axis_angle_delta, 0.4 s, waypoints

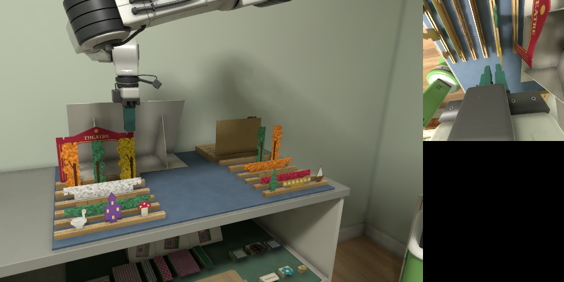R 747 76 218, 0 0 -100, 91 -42 0, 12. Base. Camera -15 637 427, 59 -76 -26, -78 -62 3

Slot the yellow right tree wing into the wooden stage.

position: 2.0 -1.0 -3.7; rotation: -0.01 0.05 -1.00 0.8
base: 0.0 0.0 0.0
